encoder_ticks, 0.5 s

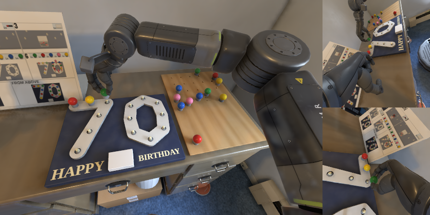R joints 121 16 -97 82 92 -54 19, 606 61 88, 0 0 -100, 65 76 0, 19, tips 15 29 124, 23 64 125, 6 63 125, -10 43 56, -22 42 51. L joints 99 82 -55 108 118 -85 -31, 440 344 152, 0 0 -100, -47 88 0, 32, tips 16 -15 108, 16 -79 109, 6 -44 74, -10 -40 66, -21 -39 59. Torso joints 110. Base. Head -15 33. Camera 225 -20 410, 62 -22 -75, -25 -97 8
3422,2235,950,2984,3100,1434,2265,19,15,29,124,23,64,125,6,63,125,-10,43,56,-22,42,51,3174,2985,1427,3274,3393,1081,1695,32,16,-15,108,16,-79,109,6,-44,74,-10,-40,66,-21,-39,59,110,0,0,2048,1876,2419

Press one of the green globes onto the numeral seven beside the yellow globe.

3410,2229,944,2986,3083,1446,2277,4,15,46,119,23,55,123,5,55,122,-10,44,56,-21,41,52,3174,2985,1427,3274,3393,1081,1695,32,16,-14,109,16,-80,109,6,-44,74,-10,-40,66,-21,-39,59,110,0,0,2048,1877,2418
